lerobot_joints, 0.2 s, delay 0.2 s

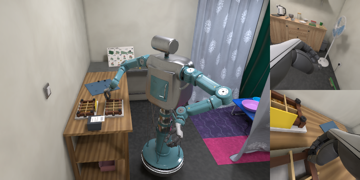R joints 2 69 -25 114 26 -92 118, 338 -497 67, 0 1 -100, 14 -99 -1, 17, tips 15 28 124, 23 59 125, 6 60 124. L joints 82 81 -108 122 0 -62 172, 505 423 221, 78 -25 -57, -31 -95 0, 13, tips 15 -33 124, 21 -61 125, 4 -61 125. Torso joints 369. Base. Camera 1190 925 1020, -58 -67 -47, -75 66 -1
{"right_j1.pos": 2.4, "right_j2.pos": 69.1, "right_j3.pos": -25.5, "right_j4.pos": 113.7, "right_j5.pos": 25.7, "right_j6.pos": -91.7, "right_j7.pos": 118.3, "right_grip.pos": 18, "right_thumb_x.pos": 14.5, "right_thumb_y.pos": 27.7, "right_thumb_z.pos": 124.3, "right_index_x.pos": 23.2, "right_index_y.pos": 59.4, "right_index_z.pos": 125.1, "right_middle_x.pos": 6.3, "right_middle_y.pos": 60.5, "right_middle_z.pos": 124.3, "left_j1.pos": 81.8, "left_j2.pos": 81.3, "left_j3.pos": -107.7, "left_j4.pos": 122.3, "left_j5.pos": 0.2, "left_j6.pos": -62.2, "left_j7.pos": 171.9, "left_grip.pos": 14, "left_thumb_x.pos": 14.9, "left_thumb_y.pos": -32.9, "left_thumb_z.pos": 123.9, "left_index_x.pos": 21.2, "left_index_y.pos": -61.1, "left_index_z.pos": 125.1, "left_middle_x.pos": 4.2, "left_middle_y.pos": -61.0, "left_middle_z.pos": 125.1, "t1.pos": 368.9, "forward.pos": 0.0, "left.pos": 0.0, "turn_left.pos": 0.0}

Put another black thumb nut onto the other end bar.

{"right_j1.pos": 11.5, "right_j2.pos": 58.8, "right_j3.pos": -25.2, "right_j4.pos": 105.3, "right_j5.pos": 27.6, "right_j6.pos": -108.4, "right_j7.pos": 128.8, "right_grip.pos": 2, "right_thumb_x.pos": 16.8, "right_thumb_y.pos": 50.2, "right_thumb_z.pos": 117.2, "right_index_x.pos": 21.5, "right_index_y.pos": 51.1, "right_index_z.pos": 122.2, "right_middle_x.pos": 5.9, "right_middle_y.pos": 50.6, "right_middle_z.pos": 120.0, "left_j1.pos": 81.7, "left_j2.pos": 81.3, "left_j3.pos": -107.7, "left_j4.pos": 122.2, "left_j5.pos": 0.1, "left_j6.pos": -62.2, "left_j7.pos": 172.1, "left_grip.pos": 13, "left_thumb_x.pos": 15.0, "left_thumb_y.pos": -32.7, "left_thumb_z.pos": 124.0, "left_index_x.pos": 21.2, "left_index_y.pos": -60.8, "left_index_z.pos": 125.1, "left_middle_x.pos": 4.2, "left_middle_y.pos": -60.4, "left_middle_z.pos": 125.2, "t1.pos": 369.6, "forward.pos": 0.0, "left.pos": 0.0, "turn_left.pos": 0.0}
